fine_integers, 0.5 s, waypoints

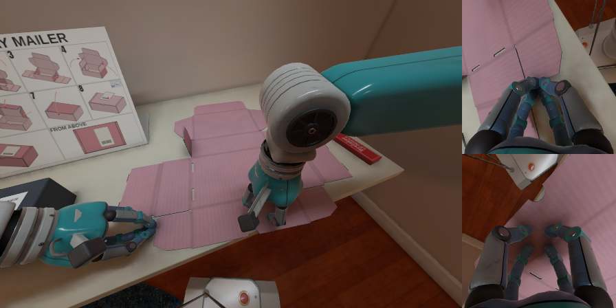R 310 -87 16, 0 0 -100, 97 23 0, 30, tips 0 -22 124, 20 0 123, 0 21 124, -21 0 124. L 258 141 14, 32 -52 -79, -85 -52 -1, 2, tips 0 8 125, 6 0 125, 0 -8 125, -5 0 124. Base. Head 2 46. Camera 166 -29 312, 69 5 -72, 4 -100 -3
30950,-8717,1635,-19503,-24599,-20,2983,0,-2231,12446,2021,0,12343,0,2092,12381,-2134,0,12415,25845,14084,1358,23576,-13310,8149,231,0,759,12475,642,0,12480,0,-813,12459,-468,0,12397,0,0,0,387,7989

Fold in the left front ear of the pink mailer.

30918,-8721,1055,-19505,-24600,-2,2428,0,-1906,12376,2054,0,12359,0,1956,12315,-1827,0,12338,26024,13815,1131,23601,-13313,8101,0,0,106,12075,-245,0,12007,0,-27,12062,262,0,12019,-1,1,-1,384,7989
